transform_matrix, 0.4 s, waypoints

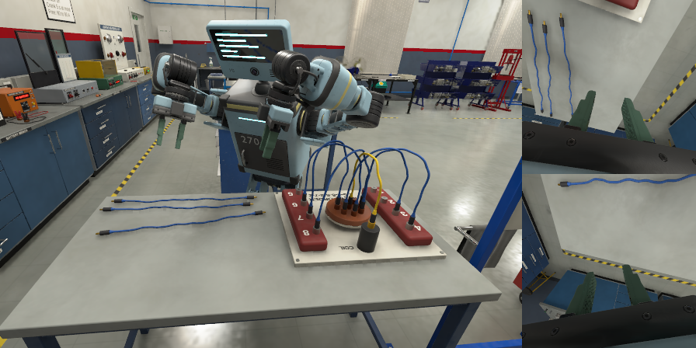R 618 -51 347, 42 1 -91, -72 62 -32, 40. L 561 227 360, 11 -21 -97, 82 57 -3, 40. Base. Camera 1155 486 604, -82 -37 -44, -43 90 3
right matrix: -0.558 -0.719 0.415 0.618 -0.786 0.618 0.013 -0.051 -0.266 -0.319 -0.910 0.347; gripper: 0.040
left matrix: -0.559 0.821 0.114 0.561 0.794 0.570 -0.212 0.227 -0.239 -0.028 -0.970 0.360; gripper: 0.040
base: 0.000 0.000 0.000

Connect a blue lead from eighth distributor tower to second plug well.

right matrix: -0.301 -0.883 0.360 0.660 -0.949 0.240 -0.205 -0.160 0.095 -0.404 -0.910 0.292
left matrix: -0.589 0.804 -0.087 0.475 0.804 0.594 0.044 0.175 0.087 -0.044 -0.995 0.302
